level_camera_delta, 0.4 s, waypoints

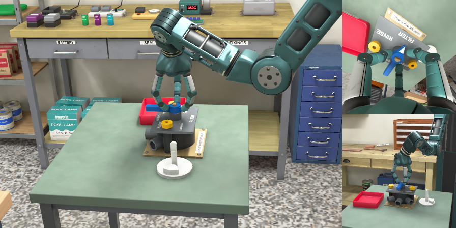R -9 502 1127, 0 100 0, -15 0 -99, 38, tips 0 -26 152, 24 14 152, -24 14 152. Base. Camera 1485, -2 43 90, 100 4 0

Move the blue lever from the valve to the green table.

R500504501500500500494t500501500i494497500m500500500 B500500500
